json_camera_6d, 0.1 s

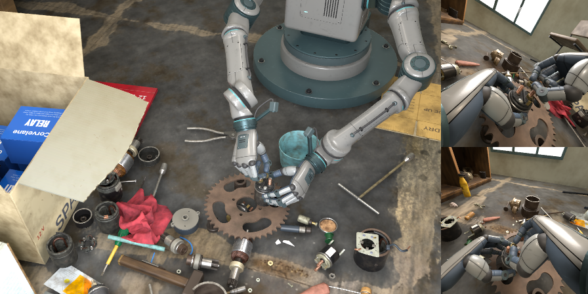R 121 79 1342, 51 73 45, -39 66 -64, 0, tips 18 35 104, 20 57 104, 7 33 78, -8 30 70, -17 31 62. L 128 113 1375, -91 26 33, 6 -70 71, 49, tips 15 -13 123, 21 -77 123, 4 -77 123, -13 -74 120, -28 -71 107. Camera 1154, -3 -71 -70
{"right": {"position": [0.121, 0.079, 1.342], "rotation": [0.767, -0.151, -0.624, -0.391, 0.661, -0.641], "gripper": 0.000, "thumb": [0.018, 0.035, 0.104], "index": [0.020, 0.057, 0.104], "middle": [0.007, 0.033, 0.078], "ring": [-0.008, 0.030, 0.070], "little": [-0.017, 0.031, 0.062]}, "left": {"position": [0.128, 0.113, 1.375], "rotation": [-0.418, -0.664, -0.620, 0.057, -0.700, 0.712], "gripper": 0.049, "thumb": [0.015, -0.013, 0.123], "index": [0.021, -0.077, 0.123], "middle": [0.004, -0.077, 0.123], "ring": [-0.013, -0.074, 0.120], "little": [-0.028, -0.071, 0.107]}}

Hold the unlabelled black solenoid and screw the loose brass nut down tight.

{"right": {"position": [0.125, 0.081, 1.343], "rotation": [0.756, -0.160, -0.635, -0.390, 0.669, -0.633], "gripper": 0.000, "thumb": [0.017, 0.037, 0.102], "index": [0.020, 0.053, 0.102], "middle": [0.007, 0.034, 0.077], "ring": [-0.009, 0.030, 0.069], "little": [-0.017, 0.031, 0.063]}, "left": {"position": [0.128, 0.113, 1.375], "rotation": [-0.418, -0.662, -0.623, 0.056, -0.703, 0.709], "gripper": 0.035, "thumb": [0.017, -0.046, 0.112], "index": [0.021, -0.055, 0.119], "middle": [0.004, -0.065, 0.121], "ring": [-0.013, -0.068, 0.119], "little": [-0.028, -0.071, 0.107]}}
